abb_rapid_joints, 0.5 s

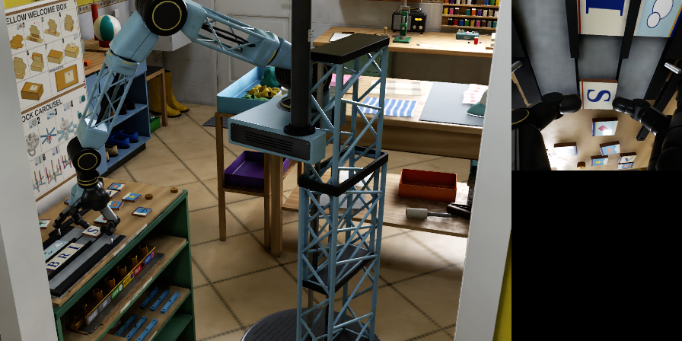R joints -66 58 -12 98 -3 27 47, 464 533 30, 15 -14 -98, 95 28 11, 41, tips 0 -33 158, 30 117 163, 0 32 160, -30 117 163. Torso joints 687. Base. Camera -979 1643 978, 55 -74 -40, -80 -59 -1
MoveAbsJ [-66.3,57.9,-11.8,98.0,-3.1,27.2,46.5], vmax, fine, tool0;
g_MoveTo 41.3;
Set_thumb [0.0,-32.8,157.8];
Set_index [30.3,116.7,163.5];
Set_middle [0.0,31.9,160.2];
Set_ring [-30.3,117.0,163.2];
Set_torso [686.9];
Set_base [0.0,0.0,0.0];

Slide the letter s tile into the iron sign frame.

MoveAbsJ [-62.9,58.5,-8.8,95.4,-2.3,31.9,43.6], vmax, fine, tool0;
g_MoveTo 41.5;
Set_thumb [0.0,-33.4,157.4];
Set_index [30.3,116.5,163.4];
Set_middle [0.0,32.3,160.2];
Set_ring [-30.3,116.7,163.5];
